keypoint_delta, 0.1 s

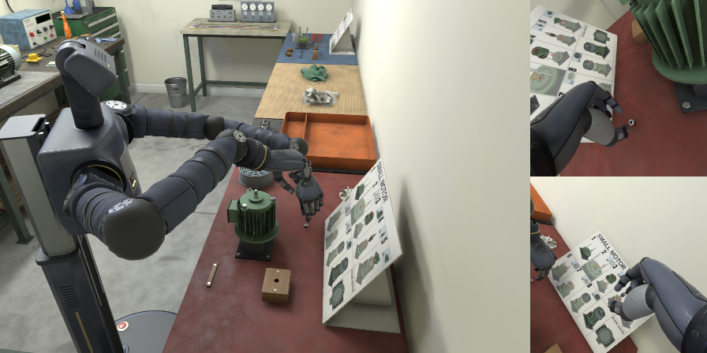R 74 559 834, 34 94 7, 87 -34 36, 7, tips 15 31 124, 15 63 125, 6 43 74, -10 40 66, -22 39 60. L 126 823 1051, 8 100 -4, -24 6 97, 13, tips 15 -27 124, 15 -67 125, 7 -43 74, -10 -40 66, -21 -39 60. Base. Camera 873, -1 54 84, 100 1 0

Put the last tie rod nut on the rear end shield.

R500500500503498502496501498t501501500i500500500m500500499r500500499l500500500 L510517495487500515481503505t500500500i500500500m500500500r500500500l500500500 B500500500
